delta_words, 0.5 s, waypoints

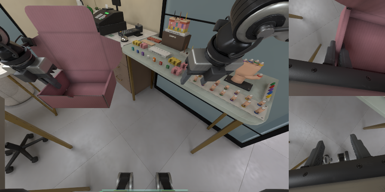R 169 223 266, 0 93 37, 100 0 0, 60. L -362 275 300, 0 98 21, 100 0 0, 9. Base. Head 0 49. Camera 433, 0 75 66, 100 0 0

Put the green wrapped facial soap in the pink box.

R left 1 tipaway 0 L right 0 tipaway 0 close 8 B648520654
